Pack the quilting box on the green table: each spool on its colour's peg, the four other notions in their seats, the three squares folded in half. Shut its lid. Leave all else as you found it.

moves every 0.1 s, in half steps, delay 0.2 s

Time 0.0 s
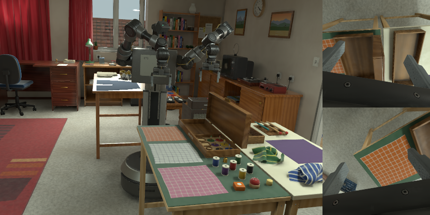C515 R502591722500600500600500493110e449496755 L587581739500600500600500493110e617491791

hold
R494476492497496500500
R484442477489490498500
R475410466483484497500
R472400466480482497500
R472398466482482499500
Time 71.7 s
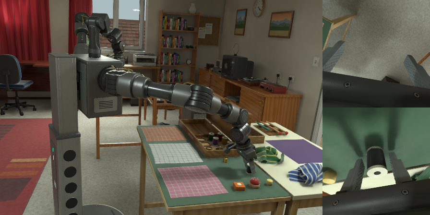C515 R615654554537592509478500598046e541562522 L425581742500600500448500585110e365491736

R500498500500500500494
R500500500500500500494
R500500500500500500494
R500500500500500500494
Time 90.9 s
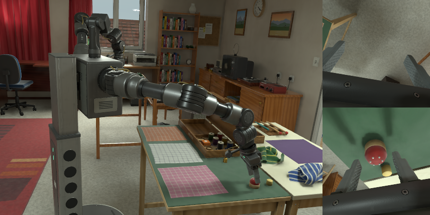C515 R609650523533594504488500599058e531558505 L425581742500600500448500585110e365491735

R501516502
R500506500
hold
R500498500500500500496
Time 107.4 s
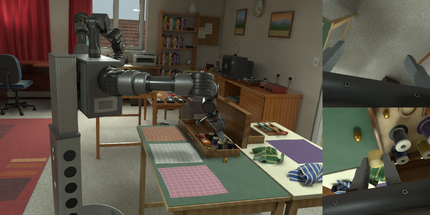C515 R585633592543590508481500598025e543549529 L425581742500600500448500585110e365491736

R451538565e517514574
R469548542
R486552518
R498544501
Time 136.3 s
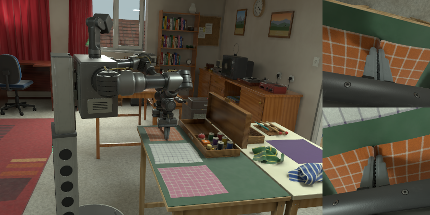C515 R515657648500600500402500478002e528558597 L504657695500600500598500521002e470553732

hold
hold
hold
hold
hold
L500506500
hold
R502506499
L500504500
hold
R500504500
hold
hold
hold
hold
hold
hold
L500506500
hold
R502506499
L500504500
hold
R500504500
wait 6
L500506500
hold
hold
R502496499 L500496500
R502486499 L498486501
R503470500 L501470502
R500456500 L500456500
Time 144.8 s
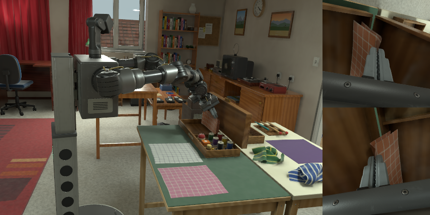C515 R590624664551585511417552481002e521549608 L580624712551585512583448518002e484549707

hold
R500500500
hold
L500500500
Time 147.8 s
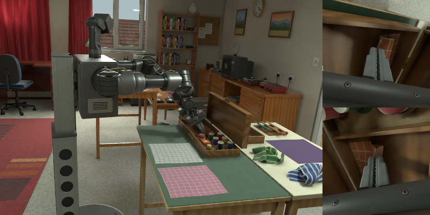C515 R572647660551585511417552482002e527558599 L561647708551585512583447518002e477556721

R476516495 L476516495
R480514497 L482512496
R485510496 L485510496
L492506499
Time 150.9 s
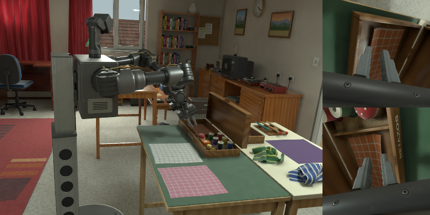C515 R557637656551585512417552482018e529549596 L546637704551585512583447518018e470545730

R483488473498500507500 L483486473499500508500
R475484452497500512500 L475482452497500512500
R469486434496500515504 L469484434496500515504
R464490413496500518500e525470430 L464490413497500520500
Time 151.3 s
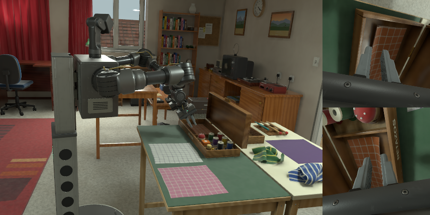C515 R554635652548587510415549481018e530547592 L544635700548587511585451519018e471543728

R461490399495500524512e524458418 L460492398495500524510
R460494391494500526500e523460409 L460494391495500524500
R460498388494500526507e521472406 L462496389493500525507
R462502387493500525500 L462502387494500526500
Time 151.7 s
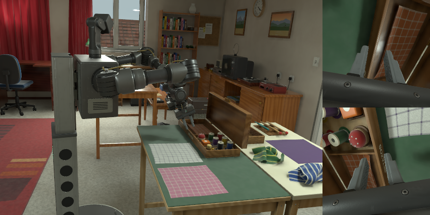C515 R548634637537592508410538480030e534543582 L537634685537592508590462520030e476541721

R464504385493500525508 L463504388494500526508
R464508385494500526500 L465508387494500526500
R464510385494500526503 L465508387493500525503e531506410
R466512386494500526500 L466512386495500524500
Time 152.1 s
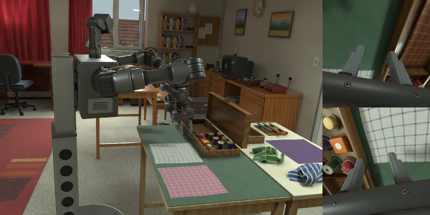C515 R540634613520598505405521479045e538539558 L529634661519598505596480521045e484540703

R468514388493500525500 L468514388495500524500
R470520391494500522500 L470520391495500521500
R475526397495500516500e488516409 L475524397495500516500
R482528414497500510500e486514423 L482528417497500510500
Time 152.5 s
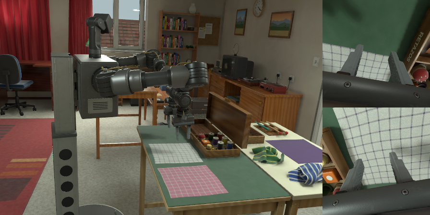C515 R534637592505600501403505478048e537542537 L523637640504600501597496522048e489543685

R489528434 L489530434
R494526458 L494528458
R498522474 L498522474
R499514488
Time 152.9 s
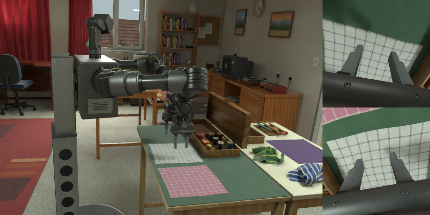C515 R531642579500600500402500478048e535544527 L521642627500600500598500522048e490548675

hold
L500500500
hold
L500500500
R501504502 L501506502
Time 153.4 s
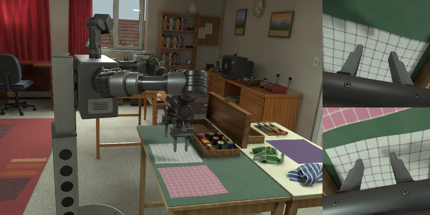C515 R531644577500600500402500478048e535546523 L520644625500600500598500522048e491550672

R501514502 L501516502
R498530501500502500500 L501530504500502500500
R496544501498504501500 L502542503500504500500
R496548501498504501500 L502548503500504500500
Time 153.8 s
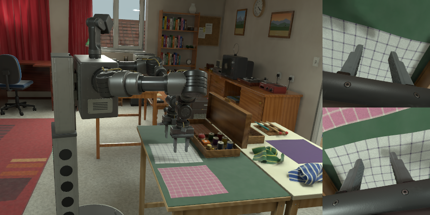C515 R531646577500600500402500478048e535547524 L521646625500600500598500522048e491551672

R498544501500504500500 L501544502500504500500
R498534501 L501534502
R500524500 L498522501
R499512498 L498512501
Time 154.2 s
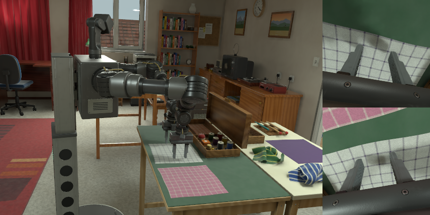C515 R531654577500600500402500481048e536553526 L521654625500600500598500519048e491557671

hold
hold
L500500500
hold
R500500500
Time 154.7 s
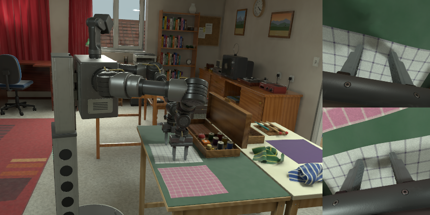C515 R530657577500600500402500481048e536556526 L521657625500600500598500519048e491559671

R500502500 L500502500
R498504501
R498504501 L500504500
R498504501 L500504500
R500504500 L500506500
R500504500500500500460 L500506500500500500490
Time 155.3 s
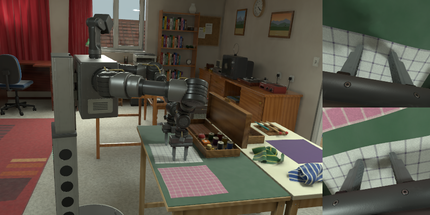C515 R530657577500600500402500481048e536556526 L521657625500600500598500519048e491560671

R500504500500500500490 L500504500500500500490
R500504500500500500490 L500504500500500500490
R502504499500500500490 L500504500500500500490
R502506499500500500490 L500504500500500500490
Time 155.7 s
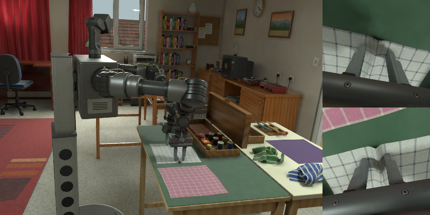C515 R530657577500600500402500481023e536556526 L521657625500600500598500519038e491560670

R502504499500500500490 L500504500500500500490
R500504500500500500491 L500504500500500500490
R500504500500500500494 L500504500500500500490
L501506502500500500490
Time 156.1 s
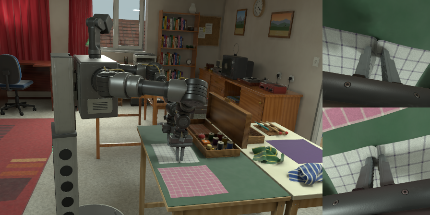C515 R530657577500600500402500481007e536556526 L521657625500600500598500519019e491560670

L501504502500500500495
L501504502500500500495
hold
hold
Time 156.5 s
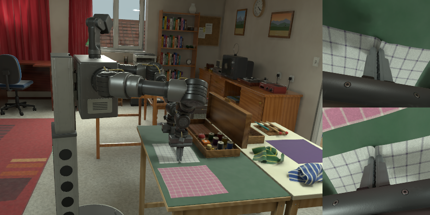C515 R530657577500600500402500480002e536556526 L521657625500600500598500519002e491560671

hold
hold
hold
R503506500 L501506502
hold
R503504500 L501504502
hold
hold
L501506502
hold
L501504502
hold
hold
hold
L501506502
hold
L501504502
hold
R503506500
L501506502
R503504500
hold
L501504502
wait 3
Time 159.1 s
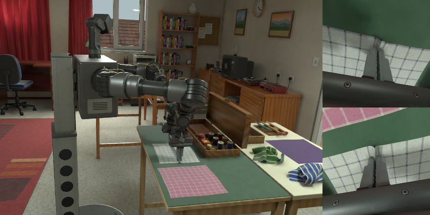C515 R530657577500600500402500480002e536556526 L521657625500600500598500519002e491560671

L501506502
hold
hold
L501504502
R503506500
hold
R503504500 L501506502
hold
hold
L501504502
hold
hold
L501506502
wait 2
R502492499 L501492502
R502480499 L501480502
R501462502 L501460502
R498448501 L498448501
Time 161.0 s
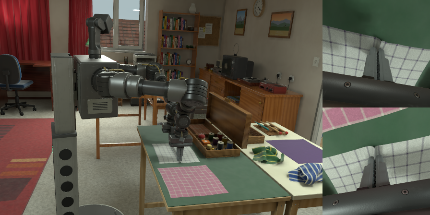C515 R530656577500600500402500481002e536556525 L521656625500600500598500519002e491559671

R498432501 L498434501
R500424503 L498424501
R500416507e492436499 L499416506
R499410513 L499410513
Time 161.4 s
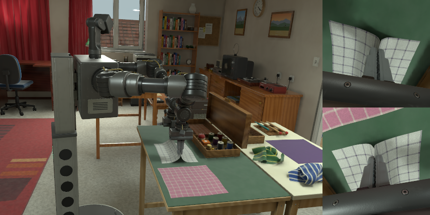C515 R530646577500600500402500481002e535550524 L521646625500600500598500519002e491554672

R496408522 L498410524e489426523
R496414535 L496412535e483414527
R496426552e497440547 L495424551e481422541
R495438568e498434568 L494438566e478442558
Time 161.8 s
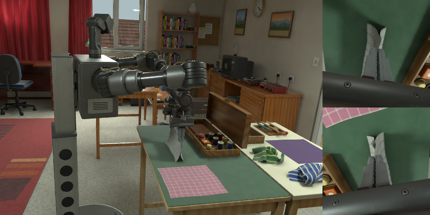C515 R530628581500600500402501481002e533535525 L521628629500600500598500519002e489537677

R498454583e498442583 L496454582e480462571
R499466590498498501500 L497468591500498500500e478472575
R501478593 L499478594
R502484595 L501484593
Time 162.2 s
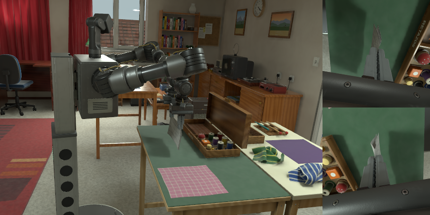C515 R530619593500600500402500481002e533526535 L520618641500600500598500519002e486529686

R504490594 L504488594
R508492596502498499500 L505492592501498502500
R511494596 L508494596
R515496595 L512496595
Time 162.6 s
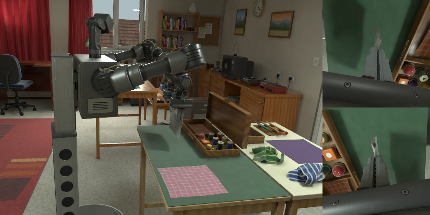C515 R531615613500600499402500480002e534524557 L521615661500600500598500520002e480526703

R518498593e485500588 L517498594500498497500
R523498592501498494500 L522498591501498494500
R529500590503498488500 L527498592503500488500
R536498590506498478500 L536498590506500481500e470494547
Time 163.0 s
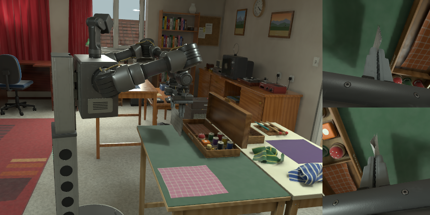C515 R533615629500600500402500479002e532524569 L523615677501600500598499521002e477526711

R548500584507500473500 L547500585507500475500e471502546
R559500578507500473500 L558498576507500473500e479512540
R573500566507500473500 L573500566507500473500e490520527
R584502555507500473500 L584500555507500473500e500518510
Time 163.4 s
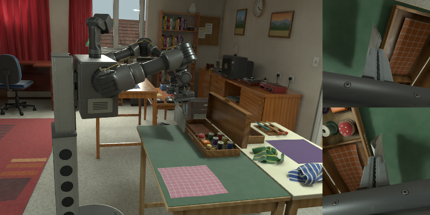C515 R541615646513599503403514478002e528524585 L531615693513599503597486521002e472526720

R594504541506500471500 L591504543507500473500e508518497
R598504533506500471500 L595502532507500473500
R599504527509500471500 L597504528507500473500
R600506526509500471500 L598506525506500471500
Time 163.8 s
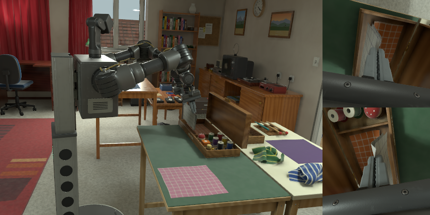C515 R557615656530595506407531479002e524527595 L546615704530595507593469520002e471530723

R598510523507500473500 L595512522504500472500
R594514521506500474500 L594514521504500475500
R582518517 L582518517504500485500
R569520514 L568520512
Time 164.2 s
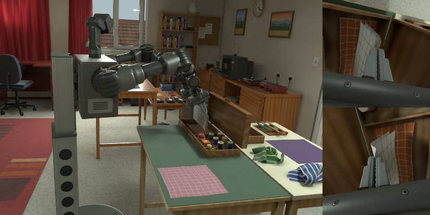C515 R575616661546588510414547481002e523533599 L565616709546588510586452519002e475536720

R554522510e494556526 L553524508502500496500
R540526508500500497500e495556521 L541524505500500497500
R528522504 L528522504
R515518504 L517516503
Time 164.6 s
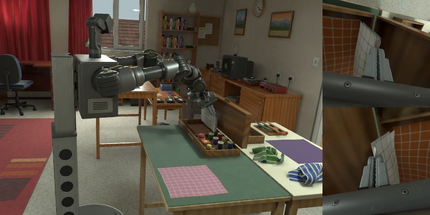C515 R588621664550586511416552481002e522545606 L578621712551585512583448518002e482546710

R508508501
L502502499
hold
hold
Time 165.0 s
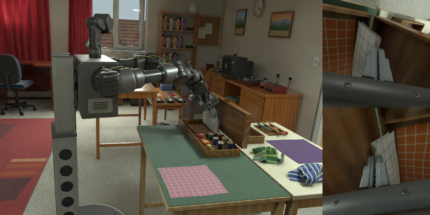C515 R591623664551585511417552481002e521549607 L580623712551585511583448518002e484549707

hold
hold
hold
hold
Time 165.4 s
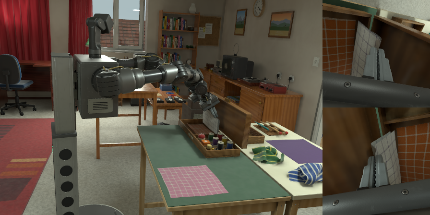C515 R591623664551585511417552481002e521549607 L580623712551585512583448518002e484549707

hold
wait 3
R496508498 L496508498
R492518499 L493518498
R488528497 L488528497
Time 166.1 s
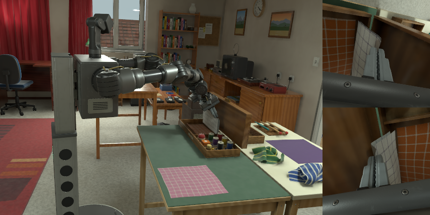C515 R591623664551585511417552481002e521549607 L580623712551585512583448518002e484549707

R486532498 L486532498
R482534496 L480532497
R476534495e514522482 L478532496
R475532493e514520482 L475532493
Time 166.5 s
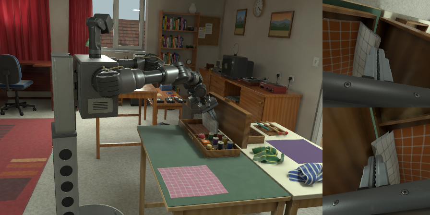C515 R589628664551585511417553481002e522550606 L578627711551585512583448518002e483551709

R475532493 L475532493e490502520
R474530494 L473532493
R471526494 L471528494
R468526494 L468528494
